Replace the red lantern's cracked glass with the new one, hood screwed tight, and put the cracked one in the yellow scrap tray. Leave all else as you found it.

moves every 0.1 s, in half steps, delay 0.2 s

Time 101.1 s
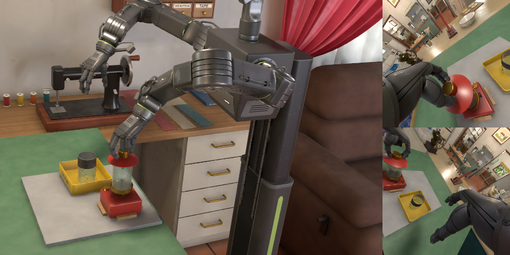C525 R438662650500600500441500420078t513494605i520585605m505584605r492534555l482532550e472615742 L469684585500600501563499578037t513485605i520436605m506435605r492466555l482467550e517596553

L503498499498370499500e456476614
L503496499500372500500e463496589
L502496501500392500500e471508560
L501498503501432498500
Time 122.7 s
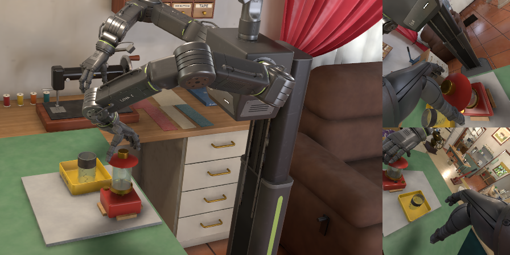C525 R438662651500600500441500420078t513494605i520585605m505584605r492534555l482532550e472614742 L469686585500600499449499414081t513517600i518406601m504404601r489404599l477409584e518605547

L503504499501364503500t500503498i500494497m500498500l499497498e591518426
L502502501501382503500t502501500e569500454
L501500503503412503500t501501500l499497498
L501498504503438503500t500501500l500499499
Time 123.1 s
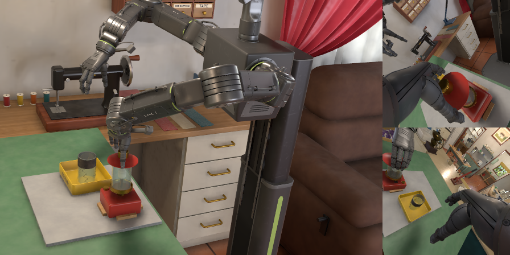C525 R438662650500600500441500420078t513494605i520585605m505584605r492534555l482532550e472614742 L470688585501600498528498404081t513515600i518406601m504404602r489404599l477408583e533608533

L501500503501450503500
L503502503500452500500t499500500e486438533
L504502499500454500500e486446533
L506500500500456500500e493468521
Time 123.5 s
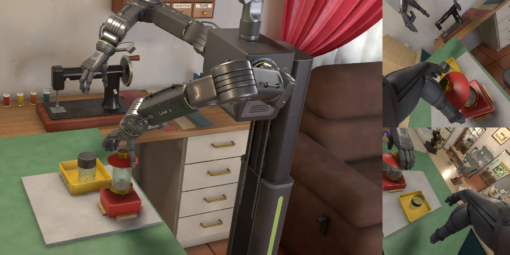C525 R438662650500600500441500420078t513494605i520585605m505584605r492534555l482532550e472614742 L469688585500600500564500423081t513517600i518405601m504404602r489404599l476407582e534600536

L506500500500458500500
L503500503500458500500
L501502503502458501500
L500502500501458503500
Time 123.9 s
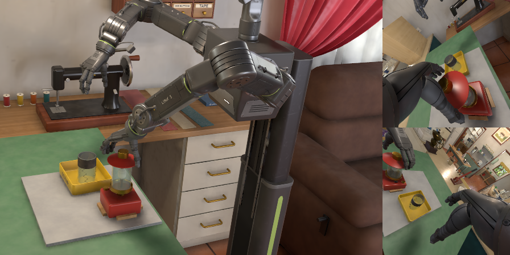C525 R438662651500600500441500420078t513494605i520585605m505584605r492534555l482532550e472614742 L470689585501600499581499442081t513517600i518405601m504404602r489404599l476407582e534596538

L501500496499458502500e519570462
L503502499499448502500
L503504499500418500500
L502506501500390500500
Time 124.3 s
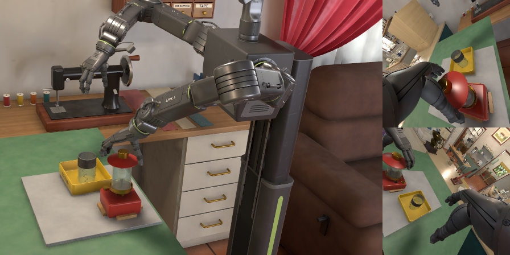C525 R438662650500600500441500420078t513494605i520585605m505584605r492534555l482532550e472614742 L470689585500600500593499464081t513517600i518405601m504404602r489404599l476407582e538608531

L500504500499372502500e431530535
L501506503499366502500e404486569
L503506503499366502500e391448600
L503506503498364499500e391424627
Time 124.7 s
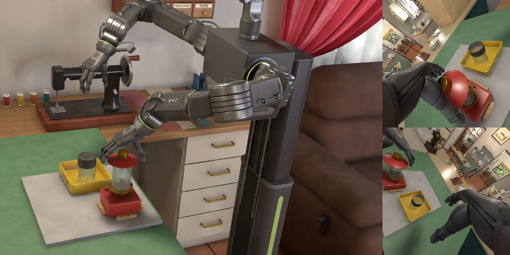C525 R438662650500600500441500420078t513494605i520585605m505584605r492534555l482532550e472614742 L470690585501600501596499527081t513517600i518405601m504404602r489404599l477406582e528614535

L504504501496364499500e402420644
L504504499496364499500e419426650
L503504499496364499500e437440645
L503502499498380499500e455466613
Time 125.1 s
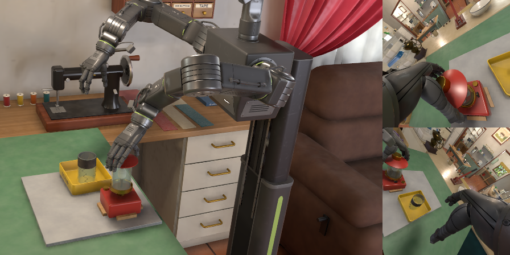C525 R438662651500600500441500420078t513494605i520585605m505584605r492534555l482532550e472614742 L470692585500600501546499589081t513517600i518405601m504404602r489404599l477406582e512602557

L500498500498422499500
hold
hold
hold
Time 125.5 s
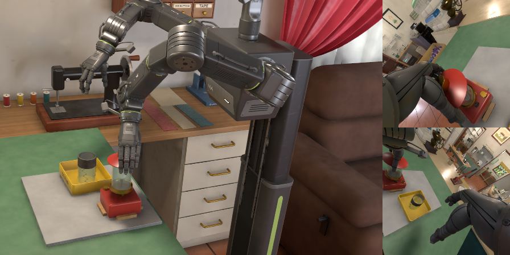C525 R438662651500600500441500420078t513494605i520585605m505584605r492534555l482532550e472614742 L470692586500600500485500599081t513517600i518405601m504404602r489404599l477406582e506598571

hold
L504498499t500495502i500504502m500504502r500504503l500504503
L504498499500502500500t500490504i500509504m500510503r500510503l500508506
Lt500489504i500511504m500512503r500513503l500510506
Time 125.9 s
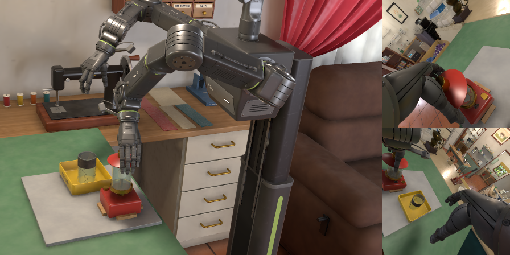C525 R438662651500600500441500420078t513494605i520585605m505584605r492534555l482532550e472614742 L470692585500600500484500599081t513516600i518405601m504405602r489404599l477407582e506598571

L503500497500504500500t500491503i500509503m500510502r500511501l500509505
L503500497500504500500t500495501i500501501m500499501r500502500l500501501
L503500497500506500500t500476503i500510503m500501501r500498500
L503500499500510500500t501456499i499521503m500507500
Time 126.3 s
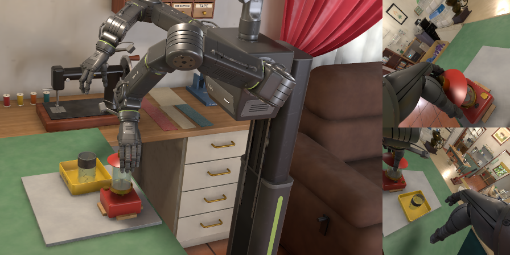C525 R438662651500600500441500420078t513494605i520585605m505584605r492534555l482532550e472614742 L470692585500600500485500599081t513510603i518412604m504416605r489417602l476417588e506597571

L503500497500516500500t502451496i499526503m500511500
L503500497500530500500t503451496i499533503m500517499r500501500l500501501
L504500495500546500500t503447495i499535503r500507500l500505503
L503500492500572500500
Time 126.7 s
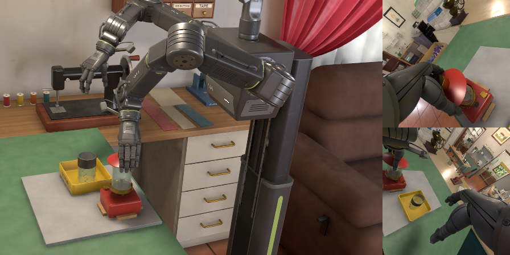C525 R438662651500600500441500420078t513494605i520585605m505584605r492534555l482532550e472614742 L470692586500600500492500600080t512505604i518411604m503416605r489414602l476415587e507596570

L504500493500596500500i499533502m501514499e530498443
L502502494498614499500t503445496m501513500r500507501e540506421
L502502494497624501500t503446496i499530502m501512499e550518403
L501502496499628502500e565540385
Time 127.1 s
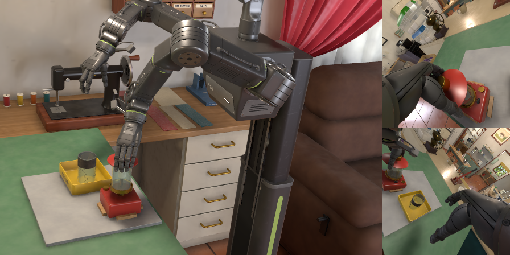C525 R438662651500600499441500420078t513494605i520585605m505584605r492534555l482532550e472614742 L470692585501600501536499593080t513508604i518413604m503418605r489419602l476420590e512595562

L503502497499628502500t503447497i499528502m501510499r501504500e584566366
L503502497499628502500e599588365
L501502496499628504500t502450498i499528503m501510500e604590383
L501502496499628504500t501451498i499528503e596578411
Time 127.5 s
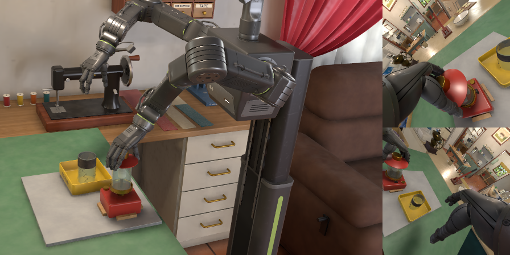C525 R438662651500600500441500420078t513494605i520585605m505584605r492534555l482532550e472614742 L470692585502600501590498543080t513508604i518413604m503418605r489421602l476420590e525603541

L503502497501626503500t501452498i499527503e570546446
L503502499501610503500i499528503
L501502498503590503500t501447496i499532503m501513500r500506501
L501502498502572505500t502446495i499534503m501514500e488470515
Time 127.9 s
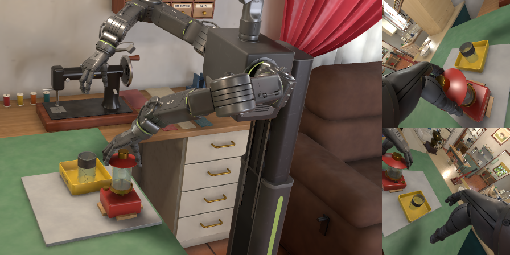C525 R438662651500600500441500420078t513494605i520585605m505584605r492534555l482532550e472614742 L470692585503600499595497469080t513507604i518411604m503417605r489420602l476420590e537611530

L499502497501568504500
L499502497501578504500
L501502498501594503500
L503502499504608501500e480594497
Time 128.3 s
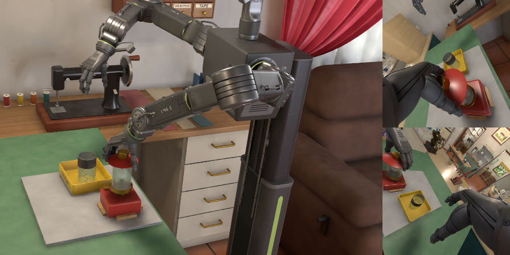C525 R438662651500600500441500420078t513494605i520585605m505584605r492534555l482532550e472614742 L469692585501600498572498430080t513507604i517412604m503418605r489420602l476420590e537611530

L502502501504618499500
L503502503504616499500
L503502503504606501500t499447495r501505500e438536538
L506502502504586501500
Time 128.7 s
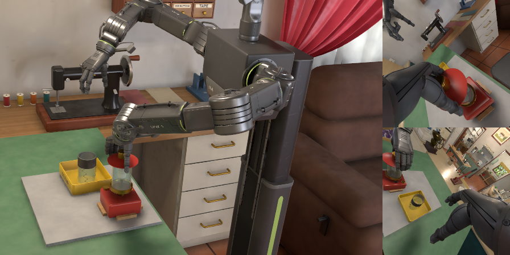C525 R438662651500600500441500420078t513494605i520585605m505584605r492534555l482532550e472615742 L469692585501600498516498401080t515507604i517411604m502418605r489420602l476420590e531625532

L506502502504570501500
L508502501503556499500t493446495m503513500r502504500e460506531
L508502501503546499500e465496528
Re497506497 L508502501502532501500t488446495r502502500e472488520
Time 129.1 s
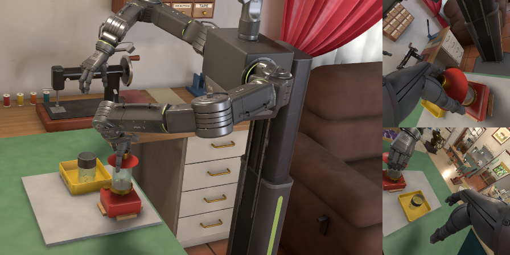C525 R438662651500600500441500420078t513494605i520585605m505584605r492534555l482532550e472614742 L469692585500600499468499405080t520507604i515412604m501419605r488422602l476420590e523627537

Lt487446495i503534503m505513500
L509502499t485446495
L509502499503508499500t484447494i504534503
Lt483446494
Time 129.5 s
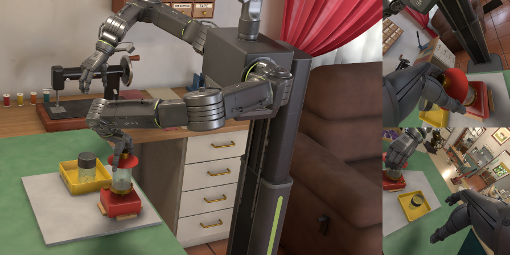C525 R438662651500600500441500420078t513494605i520585605m505584605r492534555l482532550e472615742 L468692585499600499455499410079t520507604i514412604m500419606r489422602l476420590e521625539

Lt488449496i503531503m504512500
Lt494479502i502513503m502505500r500501500
L509502499503506499500t503501500i499500500m499500500r499500500
L509502499503504499500t502501500i499499499m500499500r500499500l500499500
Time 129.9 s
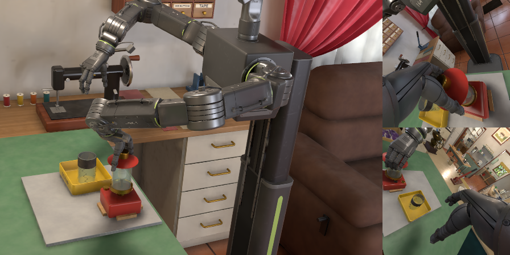C525 R438662651500600500441500420078t513494605i520585605m505584605r492534555l482532550e472615742 L468692585500600499456499410080t517507604i515411604m501419606r489422602l476420590e521625539

L507502498502500501500t501501500i500498499m500498500r500498500l500498499
L505502498502498501500t501500500i500498499m501498500r501497500l500498499
L505500498t501501500i500496498m501497500r500496500l500497498
L504492499502498501500t498508495i502490493m502485495r501486497l500487492
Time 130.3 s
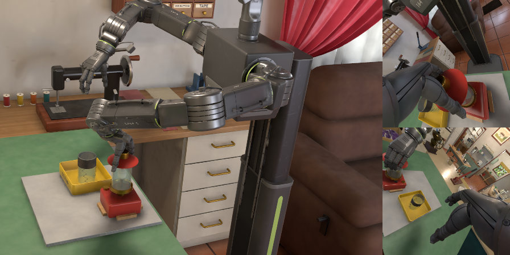C525 R438662651500600500441500420078t513494605i520585605m505584605r492534555l482532550e472615742 L469692585500600499456499410081t518511603i514409603m500416606r489420602l476419589e521625539

L504482499t500514491i503486491m503482492r501482494l500483489
L503462499t496510493i503490493m503482490r501486495
L503442499t496505497i502496498m502493495r500490495
L503416499500492500500t500501500i501501502m501499499l499496497e510458495
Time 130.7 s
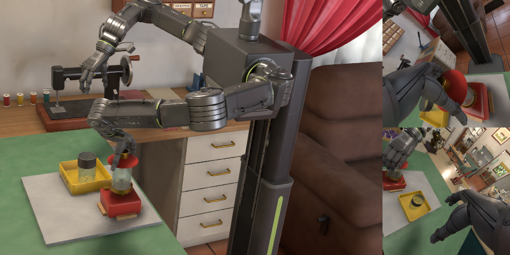C525 R438662651500600500441500420078t513494605i520585605m505584605r492534555l482532550e472615742 L469689585499600500457500410081t517523596i516397595m502399599r490403598l477405581e522624538

L505398498500482500500t498500500i501503503e520444490
L510392489501470498500t498499499
L517400476501460498500l500499499
L525420458501456498500
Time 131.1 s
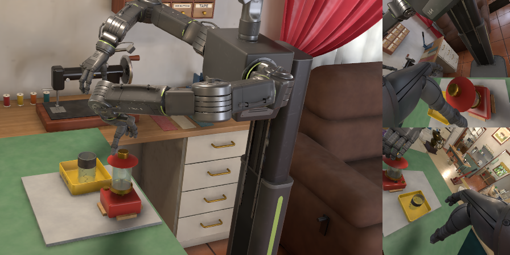C525 R438662651500600500441500420078t513494605i520585605m505584605r492534555l482532550e472615742 L469674585499600500465500406081t514523596i517398597m503398598r489398595l476402578e526616536

L532438445500454500500
L537456435500454500500e584482459
L542470428500452500500e587488462
L544480422501454498500e590494466
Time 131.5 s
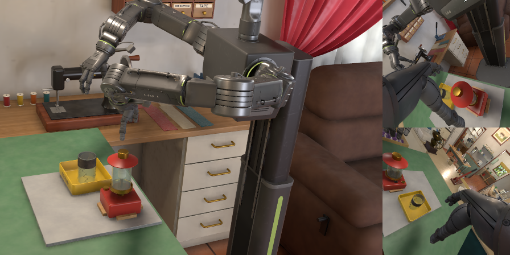C525 R438662651500600500441500420078t513494605i520585605m505584605r492534555l482532550e472615742 L474661576499600500492499400081t512522596i518399597m503398598r489398595l476401577e539611529

L547486419502454501500e589504469
L544488422500460500500
L541490431500468500500
L529492453501480498500
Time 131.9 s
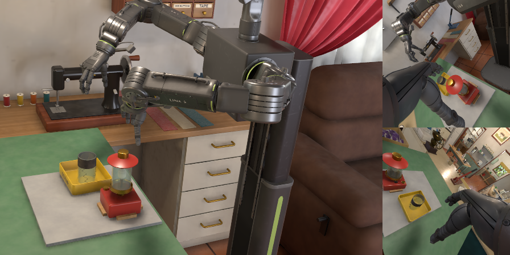C525 R438662650500600500441500420078t513494605i520585605m505584605r492534555l482532550e472615742 L481659563499600500519500402081t512522596i518399597m503398598r489398595l476401577e556611524

L515496475
L504498493
hold
hold
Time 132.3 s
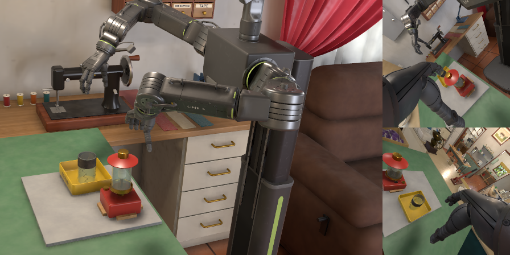C525 R438662650500600500441500420078t513494605i520585605m505584605r492534555l482532550e472615742 L485658556500600501528501404081t512522596i518399597m503398598r489398595l476401577e562612522

hold
hold
L504498501
L503498503
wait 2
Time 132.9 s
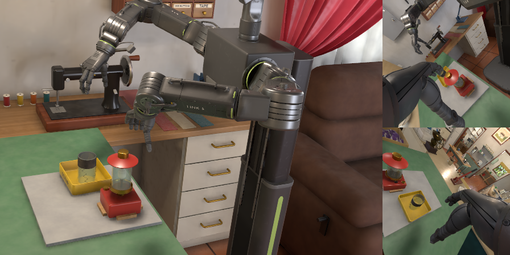C525 R438662650500600500441500420078t513494605i520585605m505584605r492534555l482532550e472615742 L485658556500600500528500404081t512522596i518399597m503398598r489398595l476401577e562612522

hold
hold
hold
hold
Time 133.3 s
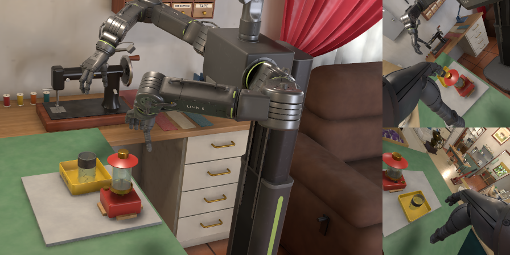C525 R438662650500600500441500420078t513494605i520585605m505584605r492534555l482532550e472615742 L485658557500600500528500404081t512522596i518399597m503398598r489398595l476401577e562612522

hold
hold
hold
hold
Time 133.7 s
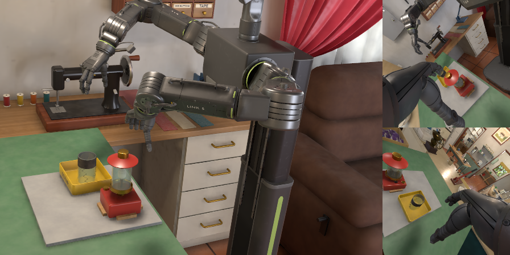C525 R438662650500600500441500420078t513494605i520585605m505584605r492534555l482532550e472615742 L485658557500600500528500404081t512522596i518399597m503398598r489398595l476401577e562612522

done
